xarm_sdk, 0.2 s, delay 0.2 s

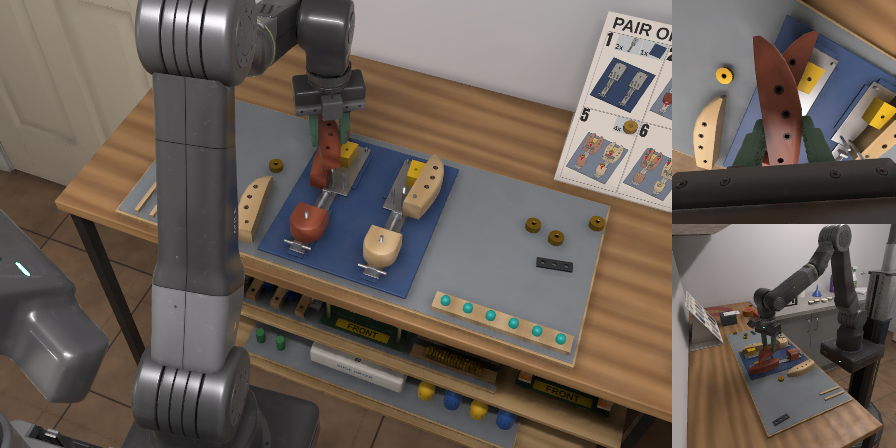R 566 -21 124, 0 1 -100, 43 -90 -1, 37. Base. Camera -282 -285 993, 60 18 -78, 28 -96 0
arm.set_servo_cartesian([565.9, -21.0, 124.1, -179.6, 0.1, 25.6])
arm.set_gripper_position(289)
base.move(0.0, 0.0, 0.0)

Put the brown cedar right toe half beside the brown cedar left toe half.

arm.set_servo_cartesian([574.5, -58.9, 114.9, -179.5, 0.2, -6.5])
arm.set_gripper_position(0)
